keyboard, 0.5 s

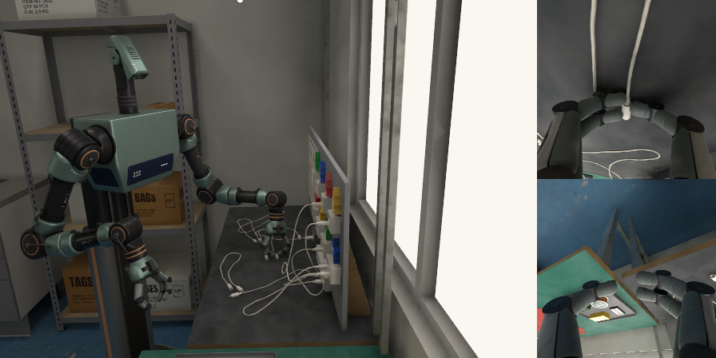R -343 647 999, 34 93 -16, 43 0 90, 22, tips 0 -20 130, 12 19 130, -12 19 131. L 5 737 1456, -4 96 -28, 97 11 23, 5, tips 0 13 129, 12 -8 130, -12 -11 130. Base. Camera 740, -1 27 96, 100 3 0

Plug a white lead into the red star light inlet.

L> r16 x5 thumb 0 -1 1 index 0 0 1 middle 0 1 0
